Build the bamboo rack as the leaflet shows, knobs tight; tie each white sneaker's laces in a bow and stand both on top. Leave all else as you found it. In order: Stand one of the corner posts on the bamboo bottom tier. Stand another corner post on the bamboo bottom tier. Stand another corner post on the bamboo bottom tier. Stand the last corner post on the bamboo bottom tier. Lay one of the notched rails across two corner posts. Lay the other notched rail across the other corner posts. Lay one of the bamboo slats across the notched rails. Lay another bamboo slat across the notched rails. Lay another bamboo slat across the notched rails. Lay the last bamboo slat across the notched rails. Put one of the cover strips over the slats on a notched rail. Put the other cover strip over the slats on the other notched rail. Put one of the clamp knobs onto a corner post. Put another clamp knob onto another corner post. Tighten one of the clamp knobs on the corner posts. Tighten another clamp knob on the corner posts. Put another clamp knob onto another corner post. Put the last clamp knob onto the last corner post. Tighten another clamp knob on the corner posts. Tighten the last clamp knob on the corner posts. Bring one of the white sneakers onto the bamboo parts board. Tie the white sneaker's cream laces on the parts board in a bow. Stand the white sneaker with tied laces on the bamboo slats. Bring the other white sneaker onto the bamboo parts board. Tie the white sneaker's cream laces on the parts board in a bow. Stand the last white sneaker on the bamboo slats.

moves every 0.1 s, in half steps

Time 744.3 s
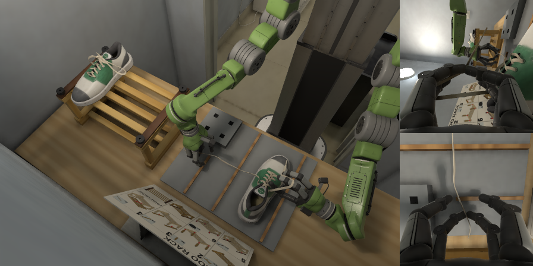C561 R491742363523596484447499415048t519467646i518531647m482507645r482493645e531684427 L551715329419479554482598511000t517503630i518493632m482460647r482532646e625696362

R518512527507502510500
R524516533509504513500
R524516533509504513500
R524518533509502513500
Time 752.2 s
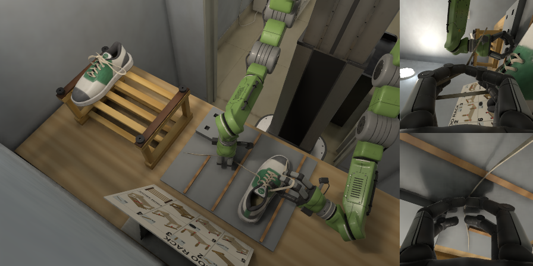C561 R512752365498600502485502401000t519492631i518505631m482502629r482478627e546691433 L552715329419479554482598511000t517503630i518493632m482460647r482532646e625696361

hold
hold
R502510508
R502496508
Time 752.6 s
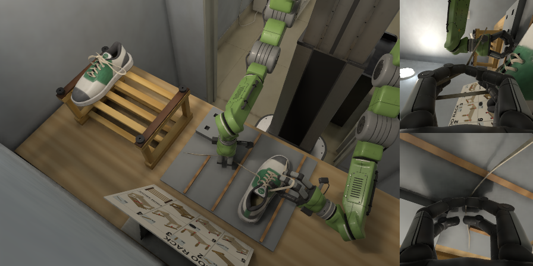C561 R512752366499600502485502401000t519492631i518505631m482501629r482480627e546691434 L552715329419479554482598511000t517503630i518493632m482460647r482532646e625696361

R503482505t500501499
R502470504
R502476504i500497498
R502490504
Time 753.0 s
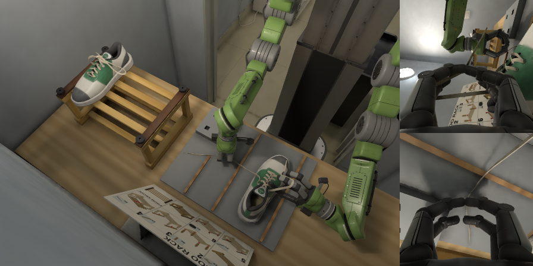C561 R512748366500600500485500401000t519492630i518505631m482501629r482480630e547690435 L551715329419479554482598511000t517503630i518493632m482460647r482532646e625696362

hold
Rt500503500i500501500m500503502r500504501
hold
Rr500504501
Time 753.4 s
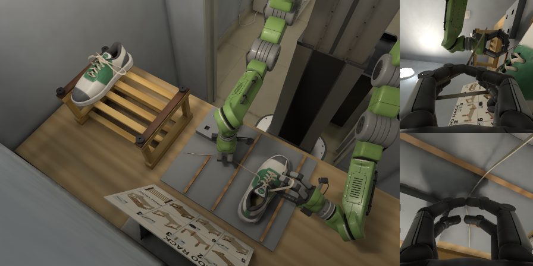C561 R512748366500600500485500401000t519493631i518507631m482503630r482483631e547690435 L551715329419479554482598511000t517503630i518493632m482460647r482532646e625696362

R503498501500508500500t500491500i500509499m500512500r500504500
R505500497500524500500t500488501i500511499m500514500r500499500
R506502495500536500500t500490500r500499500
R508502494500538500500
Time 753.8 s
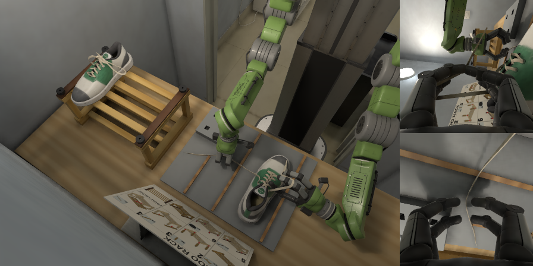C561 R513748365500600500467500406018t519482631i518517630m482515630r482483631e547689435 L551715329419479554482598511000t517503630i518493632m482460647r482532646e625696362

R509502495500538500500t500500499
R507504496500538500500i500500501
R507506496500534500500i500499500
R505512497498526501500
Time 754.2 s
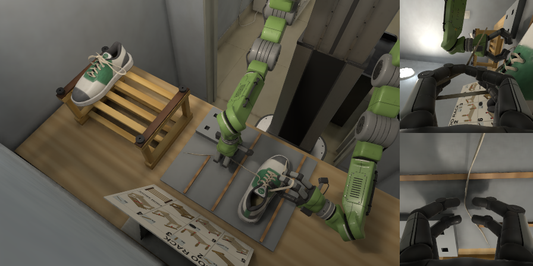C561 R514749364500600501446500416018t519483631i518517631m482517631r482483631e547688434 L551715329419479554482598511000t517503630i518493632m482460647r482532646e625696362

R502520499498516501500
R501526502
R501524502
R501520502
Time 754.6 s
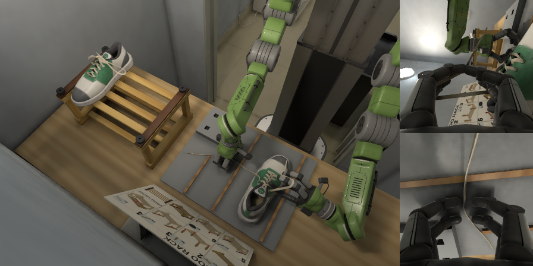C561 R515755364500600500440500420018t519483631i518517631m482517631r482483631e547690434 L551715329419479554482598511000t517503630i518493632m482460647r482532646e625696362

R500514500
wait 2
Ri500501500
hold
Rt500505500i500495500m500495500r500505500
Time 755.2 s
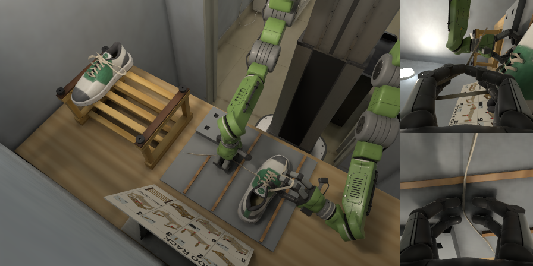C561 R514756364500600500440500420018t519483630i518517630m482517630r482483630e547690434 L551715329419479554482598511000t517503630i518493632m482460647r482532646e625696362

Ri500495500
Rm500495500
Rt500503500i500495500m500495500r500505500
Rt500503500i500495500m500495500r500505500
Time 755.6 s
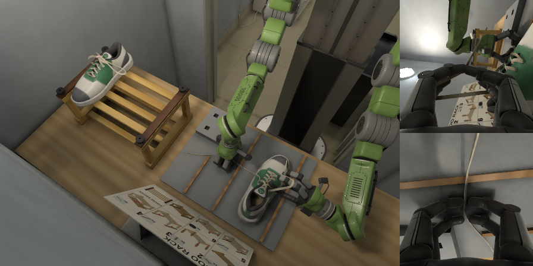C561 R514756364500600500440500420007t519488630i518512630m482511630r482488630e547690434 L551715329419479554482598511000t517503630i518493632m482460647r482532646e625696362

Rm500495500
Rt500503500i500495500m500495500r500505500
Rt500504500i500495500m500495500r500504500
Rm500495500r500505500
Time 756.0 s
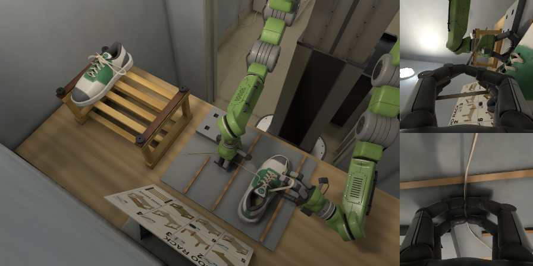C561 R514756364500600500440500420000t519492631i518507631m482506631r482493631e547690434 L551715329419479554482598511000t517503630i518493632m482460647r482532646e625696362

Rt500505500i500495500m500495500r500505500
Ri500494499m500497499r500503499
Rt500504497i500493496m500493496r500507496
Rt500512491i500482487m500482487r500518487
Rt500518486i500474478m500473478r500527478
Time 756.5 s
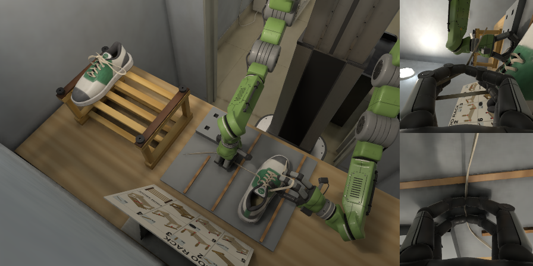C561 R514755364500600500440500420000t519494631i518505631m482506632r482493632e547690434 L551715329419479554482598511000t517503630i518493632m482460647r482532646e625696362

Rt500518485i500473477m500471475r500529475
hold
Ri500474478
Rr500528476
hold
R502494504
R502480504
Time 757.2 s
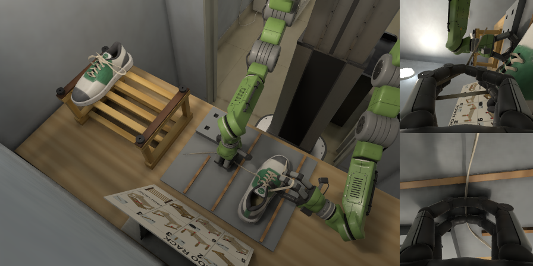C561 R515755364500600500440500420000t519495630i518504630m482505631r482494631e547690434 L551715329419479554482598511000t517503630i518493632m482460647r482532646e625696362

R501466502
R500460500m500474477r500526478
R501470502
R501484502
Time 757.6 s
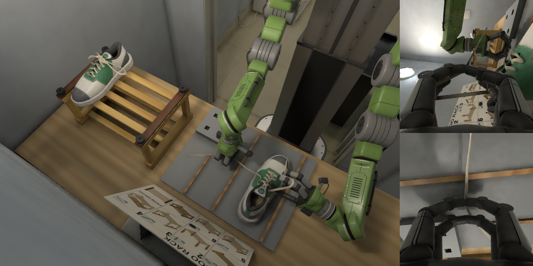C561 R515748364500600500440499420000t519495630i518504630m482503630r482496630e547688434 L551715329419479554482598511000t517503630i518493632m482460647r482532646e625696362

hold
hold
hold
Rm500502505r500499505
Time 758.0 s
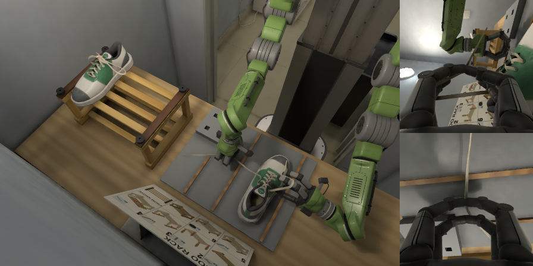C561 R515748364500600500440500420000t519495630i518504630m482504631r482495631e547687434 L551715329419479554482598511000t517503630i518493632m482460647r482532646e625696362

Rm500509507r500492506
Rm500510506r500492506
Rm500510505r500491505
Rm500507505r500494505
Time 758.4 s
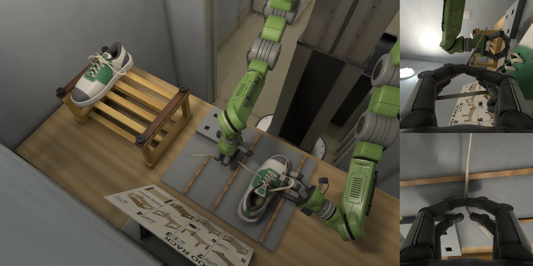C561 R515748364500600500440500420000t519495630i518504630m482515639r482486638e547687434 L551715329419479554482598511000t517503630i518493632m482460647r482532646e625696362

Rm500505504r500495504
Rm500504504r500496504
Rm500505504r500495504
Rm500505503r500495503
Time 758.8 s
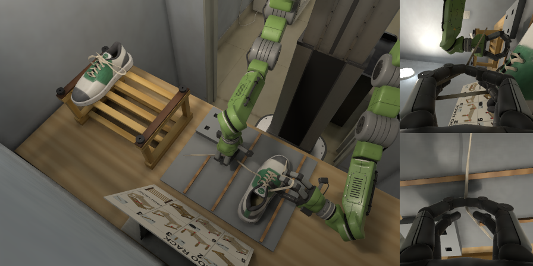C561 R515748364500600500440500420000t519495630i518504630m482521645r482480644e547687434 L551715329419479554482598511000t517503630i518493632m482460647r482532646e625696362

Rm500504503r500495503
hold
hold
Rm500491501r500508502
hold
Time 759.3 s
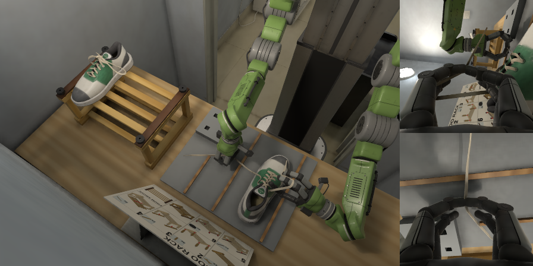C561 R515748364500600500440500420000t519495630i518504630m482524647r482476646e547687434 L551715329419479554482598511000t517503630i518493632m482460647r482532646e625696362

Rm500489499r500510500
Rm500488498r500512498
Rm500490498r500510498
hold
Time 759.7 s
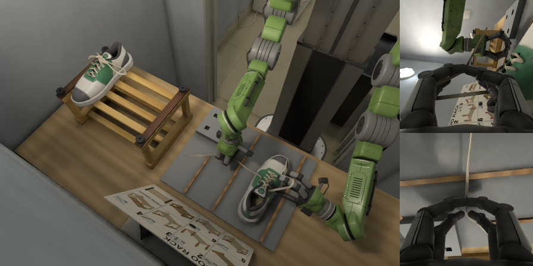C561 R515748364500600500440500420000t519495630i518504630m482509646r482490646e547687434 L551715329419479554482598511000t517503630i518493632m482460647r482532646e625696362

hold
hold
hold
hold
Rt499517488i500476483
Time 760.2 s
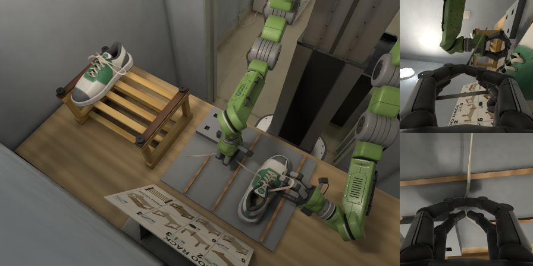C561 R515748364500600500440500420000t519495630i518504630m482508646r482491646e547687434 L551715329419479554482598511000t517503630i518493632m482460647r482532646e625696362

Rt499510506i500503505
Rt499501510i500514507
Rt500478511i500515507
Rt500476507i500512505
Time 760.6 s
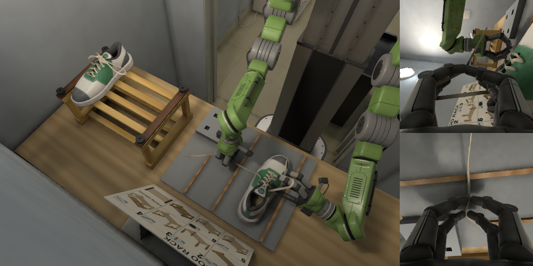C561 R515748364500600500440500420000t519497638i518513637m482508646r482491646e547687434 L551715329419479554482598511000t517503630i518493632m482460647r482532646e625696362

Rt500477505i500508504
Rt500485502i500506503
Rt500488502i500505503
Ri500505503
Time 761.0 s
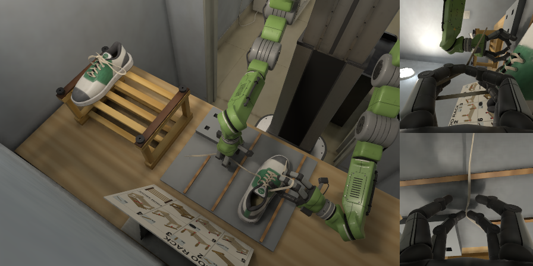C561 R515748364500600500440500420043t519466646i518525643m482508646r482491646e547687434 L551715329419479554482598511000t517503630i518493632m482460647r482532646e625696362

Rt500496501i500504503
Ri500504503
Ri500503502
hold
R498498501
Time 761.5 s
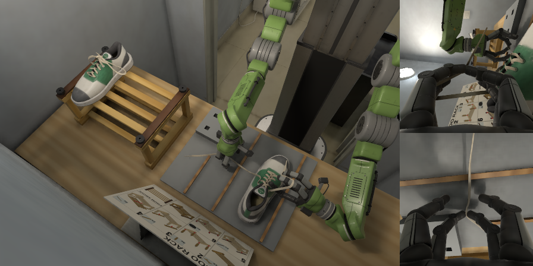C561 R515748364500600500440500420052t519462647i518531646m482508646r482491646e547687434 L551715329419479554482598511000t517503630i518493632m482460647r482532646e625696362

R487496500497498495500
R475494499494496492500
R470494498492496488500
R469494496492496488500
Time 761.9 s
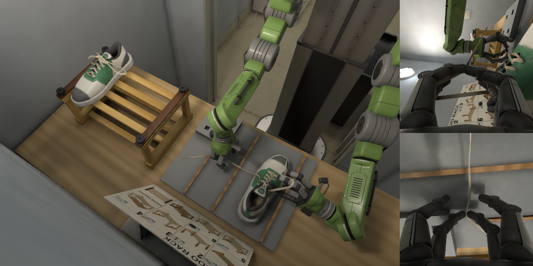C561 R510747363506600496442500418052t519462647i518531646m482508646r482491646e545687433 L551715329419479554482598511000t517503630i518493632m482460647r482532646e625696362

R469492496493494490500
R469492496493494490500
R469492496492496488500
R469494496492496488500
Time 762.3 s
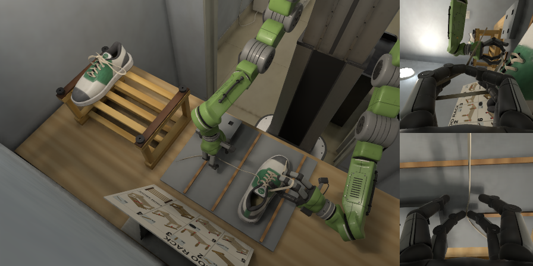C561 R503746362515598490445500416052t519462647i518531646m482508646r482491646e540686430 L551715329419479554482598511000t517503630i518493632m482460647r482532646e625696362

R469492496491496491500
R471494497493496490500
R483494498
R494496501497498499500
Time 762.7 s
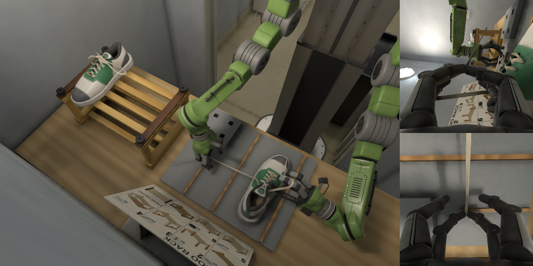C561 R498745361520597487447500415052t519462647i518531646m482508646r482491646e535685428 L551715329419479554483598511000t517503630i518493632m482460647r482532646e625696362

hold
hold
hold
Rm500490494r500510494
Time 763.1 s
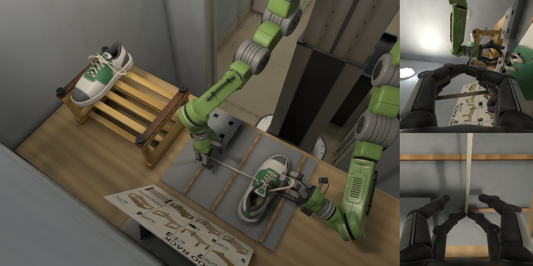C561 R498745361520597486448499415052t519462647i518531646m482508646r482492646e536685429 L551715329419479554482598511000t517503630i518493632m482460647r482532646e625696362

hold
Rr500510494
Rm500490494r500511494
Rm500489494r500511494
hold
Rm500489493r500511493
hold
Rm500489494
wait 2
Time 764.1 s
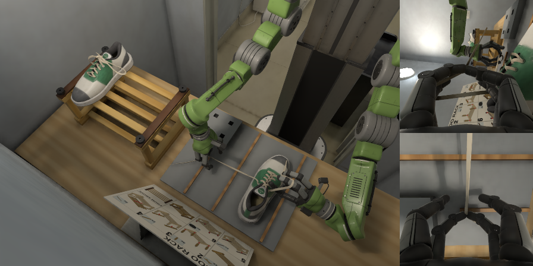C561 R498745361520597486448499415052t519462647i518531646m482507643r482493643e536685429 L551715329419479554482598511000t517503630i518493632m482460647r482532646e625696362

R498476496494492497500
R497452490487482493500
R494434485485476492500
R494430485482474491500
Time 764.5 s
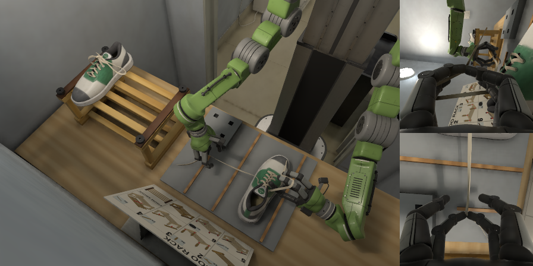C561 R498736359525595482457494410053t519462647i518531646m482507643r482493643e533682428 L551715329419479554482598511000t517503630i518493632m482460647r482532646e625696362

R494424483481472490500
R494424485481472490500
R494424483481472490500
R495426482480470492500
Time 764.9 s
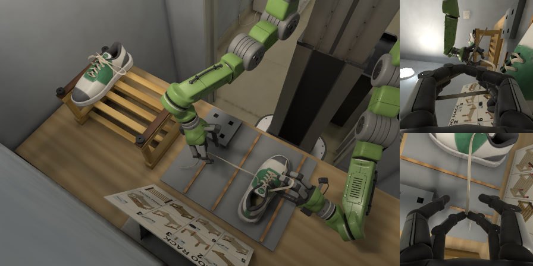C561 R496721355536590475475483405053t519462647i518531646m482507643r482493643e528675425 L551715329419479554482598511000t517503630i518493632m482460647r482532646e625696362

R500430478479466498500
R506438472479460504500
R512444467478456509500
R516450465477454512500
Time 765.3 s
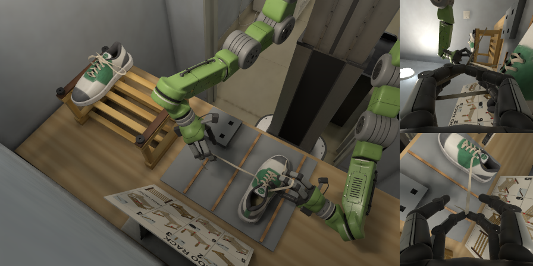C561 R497707348541587472503468405053t519462647i518531646m482507643r482493643e524668420 L551715329419479554482598511000t517503630i518493632m482460647r482532646e625696362

R516454465478454514500
R516454465478454514500
R514460466479454515500
R516466465480454517500
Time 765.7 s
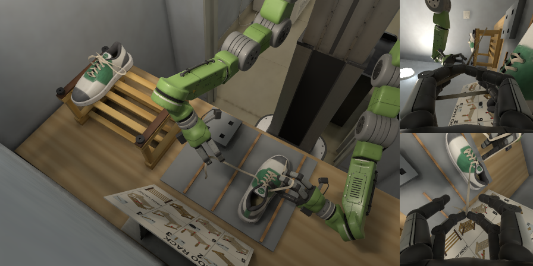C561 R500698341541587473538456419053t519462647i518531646m482507643r482493643e523664414 L551715329419479554482598511000t517503630i518493632m482460647r482532646e625696362

R516472465481452516500
R518478466482452518500
R518482466482454518500
R518484466481454521500
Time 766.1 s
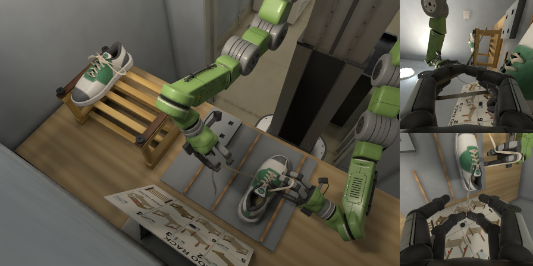C561 R502694334539589475565454440053t519462647i518531646m482507643r482493643e522662407 L551715329419479554482598511000t517503630i518493632m482460647r482532646e625696362

R519482463481454521500e506490468
R523484461482454523500e510484468
R529488456483456524500
R532492452484458526500
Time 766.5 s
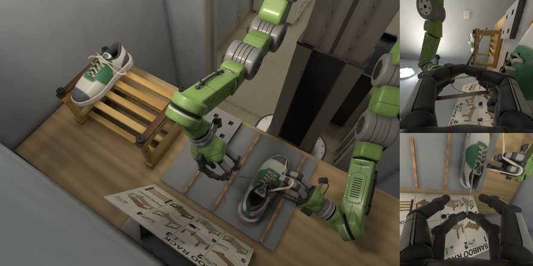C561 R507691324532592477589462476053t519462647i518531646m482507643r482493643e524660401 L551715329419479554482598511000t517503630i518493632m482460647r482532646e625696362

R524494459480458522500
R508494471475458517500
R488500495469460509500
R473506514463462503500r500511495
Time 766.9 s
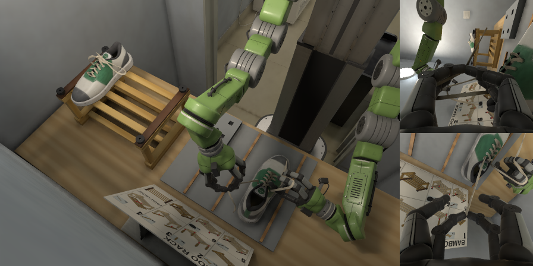C561 R509690317528591471596474510053t519462647i518531646m482506643r482493643e525664397 L552715329419479554482598511000t517503630i518493632m482460647r482532646e625696362

R468512525460464501500r500511495
R470510525459464503500
R476512524459466508500
R481512524458468510500
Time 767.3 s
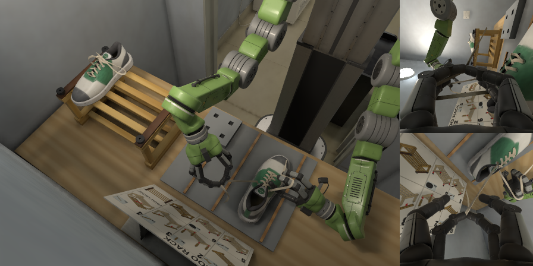C561 R503692321535581454590484541053t519462647i518531646m482506643r482494643e522675406 L551715329419479554482598511000t517503630i518493632m482460647r482532646e625696362

R483510524457470513500
R483508520457472513500
R488512502457476513500
R490516480458482510500
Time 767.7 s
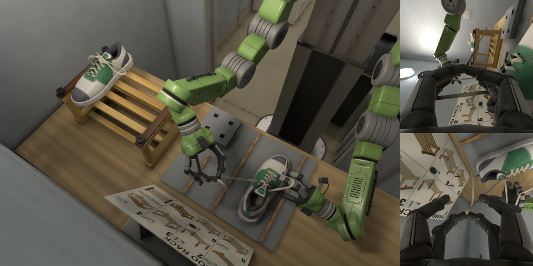C561 R500694323539568438580509560053t519462647i518531646m482506643r482494643e522685414 L551715329419479554482598511000t517503630i518493632m482460647r482532646e625696362

R498520456459486508500
R508520437460490505500
R517520428465496502500e504510495 Le501510502
R525522431470500499500
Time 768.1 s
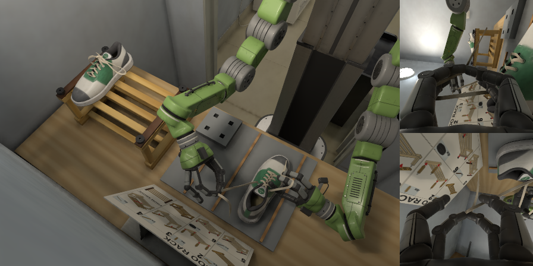C561 R500698313542553426574527561053t519462647i518531646m482506643r482494642e522690414 L551715329419479554483598511000t517503630i518493632m482460647r482532646e626697362

R531524434479502498500
R533526438485506497500
R536532439488508495500
R540534443488508495500
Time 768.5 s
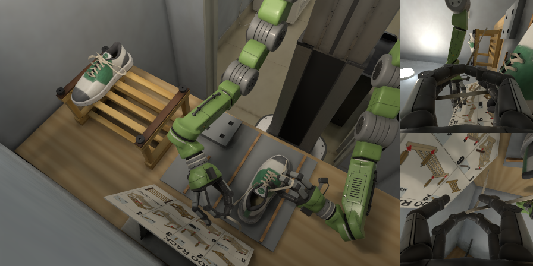C561 R506704297541540418576534555053t519462647i518531646m482506643r482494642e525691410 L551715329419479554482598511000t517503630i518493632m482460647r482532646e626697362

R540532450491506496500
R536526461492506497500
R525514478495504498500
hold
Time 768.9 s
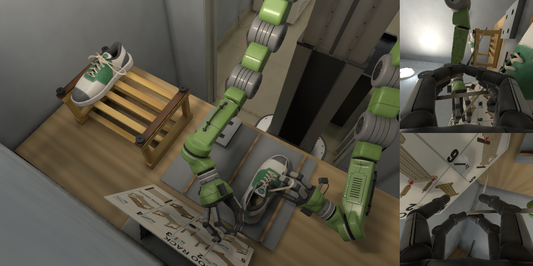C561 R512710288539535415579536550053t519462647i518531646m482506643r482494642e528692408 L551715329419479554482598511000t517503630i518493632m482460647r482532646e626697362

hold
hold
hold
hold
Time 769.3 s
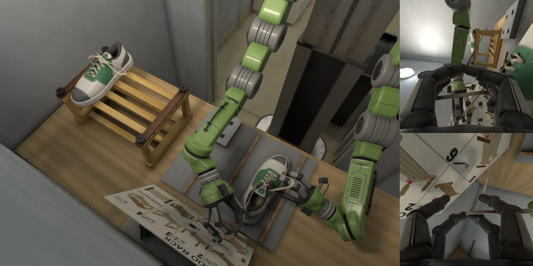C561 R513710288539534414579536550053t519462647i518531646m482506643r482494642e529692408 L551715329419479554482598511000t517503630i518493632m482460647r482532646e626697362

hold
hold
hold
hold
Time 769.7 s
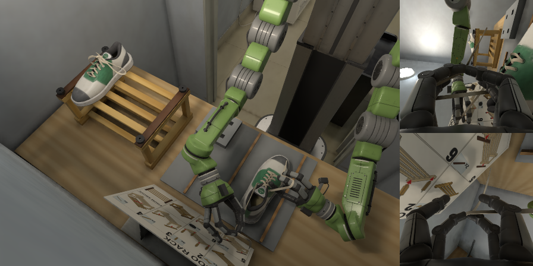C561 R513710288539534414579536550053t519462647i518531646m482506643r482494642e529692408 L551715329419479554482598511000t517503630i518493632m482460647r482532646e626697362

hold
R501500502
hold
hold
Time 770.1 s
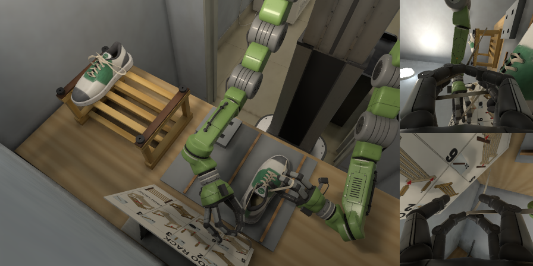C561 R513710288539534414579536550053t519462647i518531646m482506643r482494642e529692408 L551715329419479554482598511000t517503630i518493632m482460647r482532646e626697362

R514486511500498482500
R526474520501496463500
R526472525502494452500
R520476526504492446500
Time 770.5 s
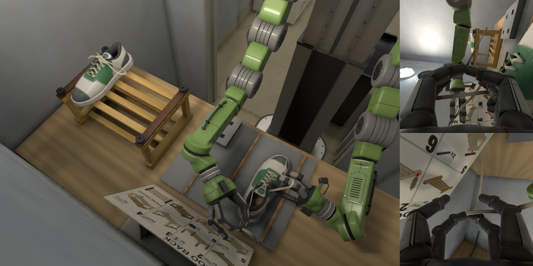C561 R517706291547526415584518552053t519462647i518531646m482506643r482494642e529693409 L551715329419479554482598511000t517503630i518493632m482460647r482532646e626697362

R517482525506490445500
R516486526508488446500
R516490528511484447500
R515494528512484449500
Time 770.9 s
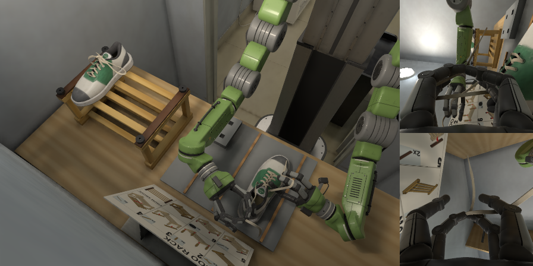C561 R521703296560509421579482558053t519462647i518531646m482506643r482494642e526693410 L551715329419479554482598511000t517503630i518493632m482460647r482532646e626697362

R515498528517484451500
R517504529525484453500
R517508529529484456500
R517510529532484457500
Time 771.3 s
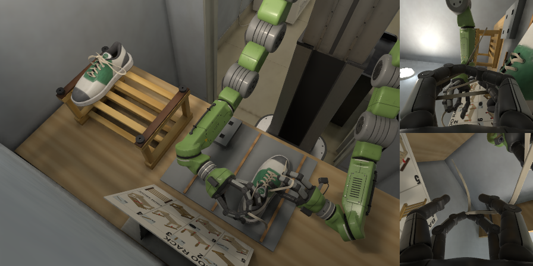C561 R524703302570498428560447560053t519462647i518531646m482506643r482494642e525692409 L551715329419479554482598511000t517503630i518493632m482460647r482532646e626697362

R518512531533484458500
R519512533535484459500
R518514536537482463500
R517512536538482465500
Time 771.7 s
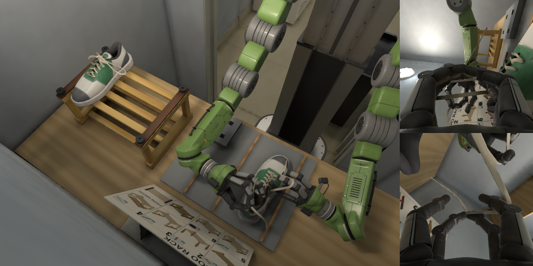C561 R528706308576493435533419548053t519462647i518531646m482506643r482494642e525693410 L551715329419479554482598511000t517503630i518493632m482460647r482532646e626697362

R516514539542484467500
R517514541543486469500
R515514542543486471500
R514516545540486468500
